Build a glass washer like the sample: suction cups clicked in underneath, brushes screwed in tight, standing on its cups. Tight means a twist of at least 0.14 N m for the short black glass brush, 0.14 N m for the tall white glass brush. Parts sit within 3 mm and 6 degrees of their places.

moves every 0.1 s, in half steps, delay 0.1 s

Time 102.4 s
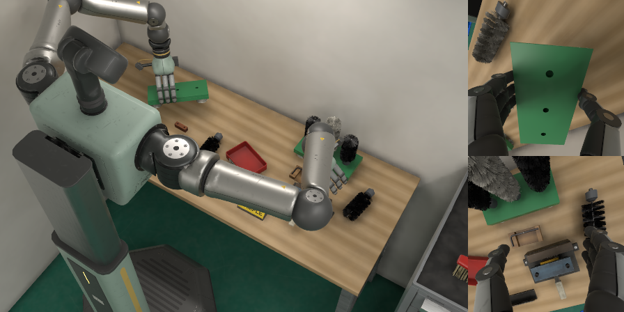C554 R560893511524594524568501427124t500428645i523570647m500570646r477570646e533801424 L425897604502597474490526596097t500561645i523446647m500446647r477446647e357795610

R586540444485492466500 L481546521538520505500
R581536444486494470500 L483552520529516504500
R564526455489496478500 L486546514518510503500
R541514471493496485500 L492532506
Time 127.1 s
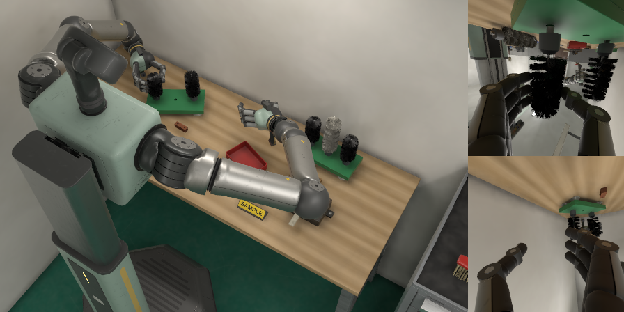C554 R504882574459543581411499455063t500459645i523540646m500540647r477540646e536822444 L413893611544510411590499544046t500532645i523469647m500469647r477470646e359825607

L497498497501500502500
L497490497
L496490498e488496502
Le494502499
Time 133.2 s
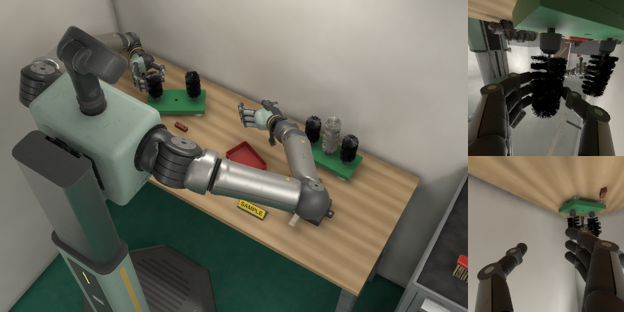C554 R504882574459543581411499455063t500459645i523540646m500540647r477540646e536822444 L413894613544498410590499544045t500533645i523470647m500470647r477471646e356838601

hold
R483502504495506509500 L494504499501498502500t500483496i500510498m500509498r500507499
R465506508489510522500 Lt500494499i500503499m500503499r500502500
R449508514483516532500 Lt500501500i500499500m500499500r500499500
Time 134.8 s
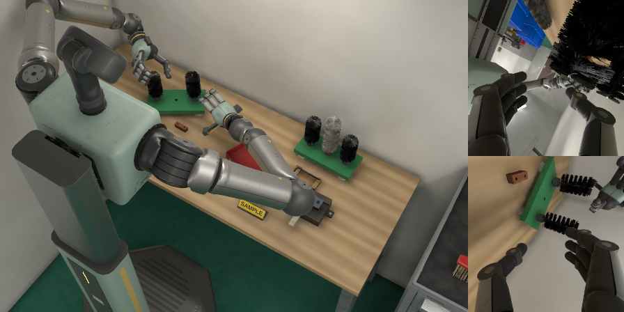C554 R467890583457541580460411524063t500459645i523540646m500540647r477540646e529841457 L421871599543527414574545551065t500542645i523460646m500460647r477460646e339800609

R448510509475526552500 L544474466507478577500e520462502
R449510511475526552500 L541480474509474576500
R449510511474526550500 L536484481513470575500
R449508511474526550500 L527482488517466571500
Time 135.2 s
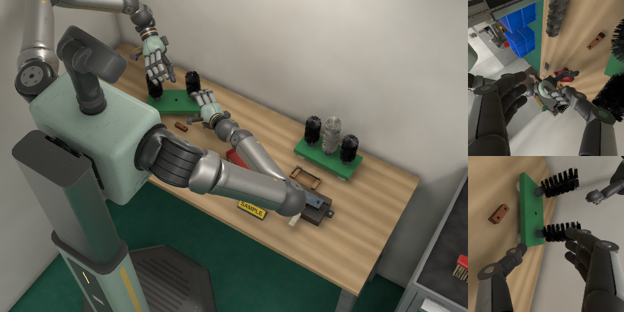C554 R456893586457540581503411546063t500459645i523540646m500540647r477540646e524849461 L430867592534554423528572564064t500542645i523460646m500460647r477460646e341788609

R449508511475526552500 L517480496524462566500
R449510511475526552500 L503480503529460559500
R449510511474526550500 L488480510534456550500
R452510511474526550500e463536518 L474484516539454543500e499450486
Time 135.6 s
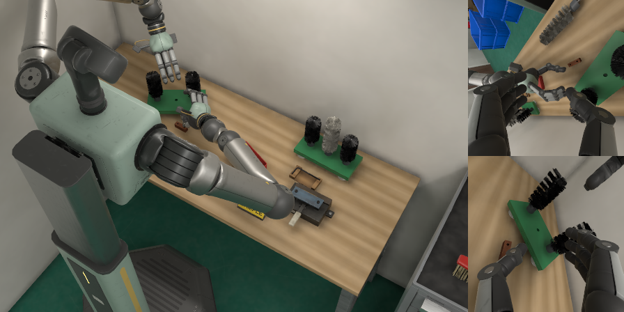C554 R445895589457539581544431557063t500459645i523540646m500540647r477540646e517858465 L433864593521581445475559577064t500542645i523460646m500460647r477460646e347778608

R451510512474526553500e460536518 L463490521541452536500e494452484
R451510512474526553500e453538515 L456500526541452531500
R453510515474526550500e449538514 L453512531543452527500
R454512517476526549500e447536515 L453528537540458524500
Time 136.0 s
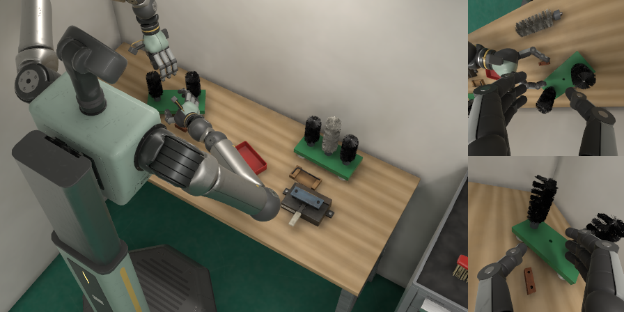C554 R434898592458539582577467555063t500459645i523540646m500540647r477540646e508866468 L424864599511597479435523573064t500542645i523460646m500460647r477460646e345768604

R453512521476524549500 L452544545532462520500
R458512522482518535500 L457548546520472515500
R468512521492510515500 L470542536506484508500
R480508514 L481528521500492503500
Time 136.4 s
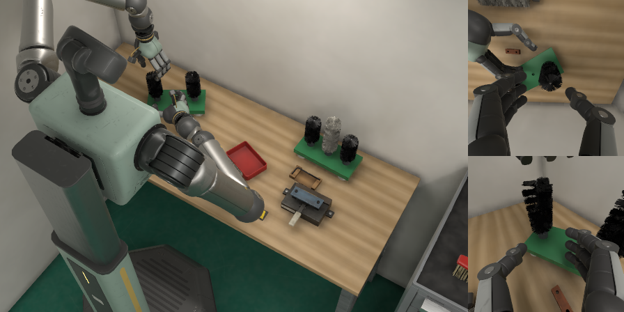C554 R425901597459539582589500545063t500459645i523540646m500540647r477540646e496874471 L415873609501600500418500557064t500542645i523460646m500460647r477460646e347768604

R491502505
hold
hold
hold
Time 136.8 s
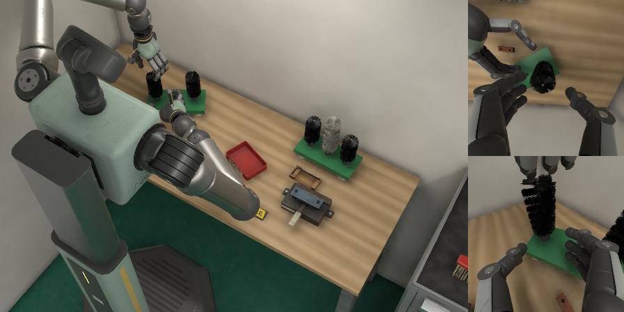C554 R423902598459539582590500544063t500459645i523540646m500540647r477540646e493875473 L413876611500600500416500555064t500542645i523460646m500460647r477460646e346770605

hold
hold
R503498497
hold
hold
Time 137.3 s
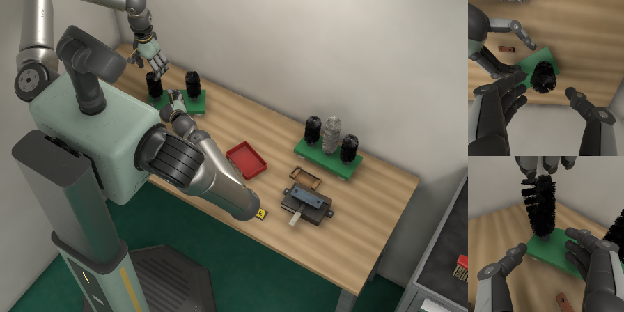C554 R423902598459539582590500544063t500459645i523540646m500540647r477540646e493875473 L413876611500600500417500555064t500542645i523460646m500460647r477460646e346770605

hold
R501510504501496502500 L505508493
R499522508 L510520490t500494500i500503500m500503500r500503500
R498522507500498500500 L506526492501500502500t500499500i500501500m500501500r500501500
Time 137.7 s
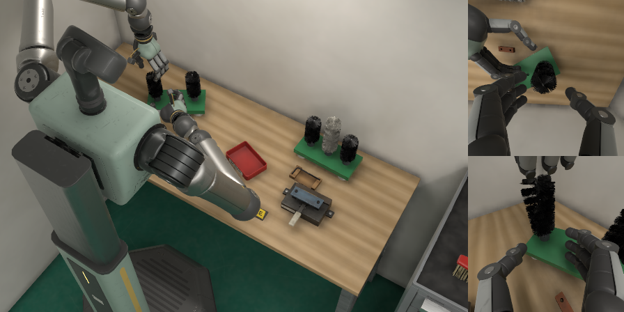C554 R423903599458539582589500545063t500459645i523540646m500540647r477540646e494875473 L413876611500600500417501555064t500542645i523460646m500460647r477460646e347771605

R498518501500498500500 L502528496t500495500i500503500m500503500r500503500
R500514497 L500526497t500501500i500501500m500501500r500501500e503534510
R500514497 L500526497t500501500
R499510498 L499520498t500501500i500499500
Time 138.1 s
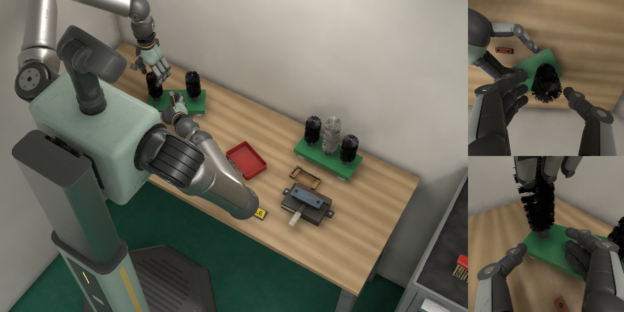C554 R423907600457539581588500547063t500459645i523540646m500540647r477540646e492875474 L414882610500600500417500555059t500539645i523462647m500462647r477462646e349775607

R500510497 L499512498
L500506497
R500510497
Rr500501501
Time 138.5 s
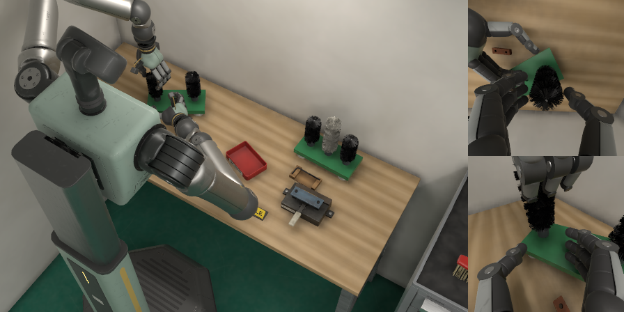C554 R423907600457538582589499547063t500459645i523540646m500540647r477540646e492875474 L414886610500600500417500555060t500540645i523462647m500462647r477462646e349778608

hold
Lt500498500i500502500m500502500r500502500
L500498500500504500500t500495500i500505500m500505500r500505500
L500498500500506500500t500491500i500509500m500509500r500508500
L499498498500508500500t500489500i500511500m500511500r500511500
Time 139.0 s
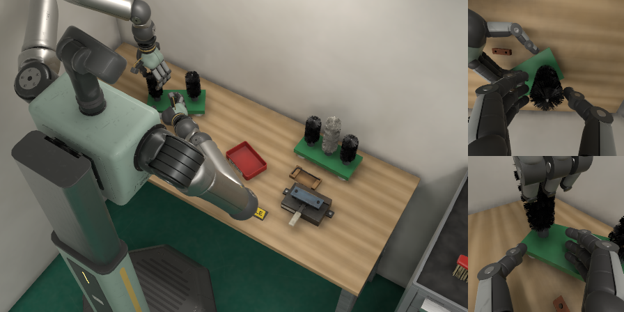C554 R423907600457538582589499546063t500459645i523540646m500540647r477539646e492876474 L414886610500600500418500557055t500537645i523465647m500465647r477465647e349778608

Rr500502501 L500498497500510500500t500499500i500499500m500500499r500500499
L502500499500518500500t500496499i500499500m500500499r500499500
L502500499500530500500t500492497i500500499m500503498r500500499
L502498499500560500500t500489497i500503499m500505499r500503499
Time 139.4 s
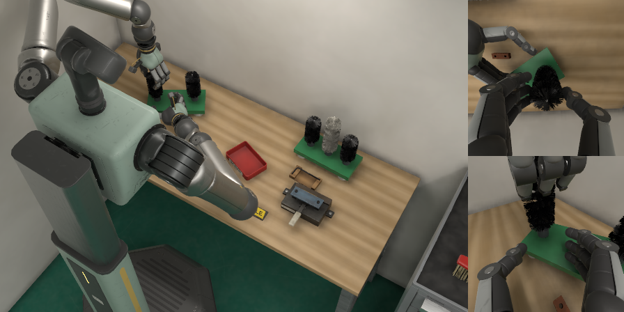C554 R423907600457538582589499546063t500459645i523540646m500540647r477540646e492876474 L414886610500600500425500566049t500534645i523468647m500468646r477469646e349778608

Rr500502501 L503498497500588500500e501504502
L503498497500600500500t500488498i500505500m500507500r500505500
L503498497500602500500m500507499
L505498496501602502500t500488498m500508499e506504501
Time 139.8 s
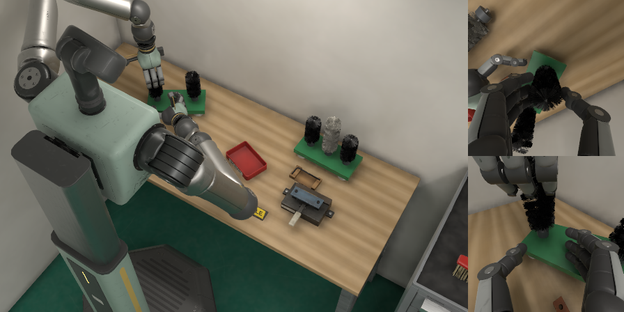C554 R423907600457538582589499546063t500459645i523540646m500540647r477541647e492875474 L414886611500600500478500598046t500532644i523473646m500468646r477473645e349778608

L505498493501604502500i500503500m500510499r500503500
L503498495500604500500
L503498495498602501500t500488497e506500501
L503498495500602503500
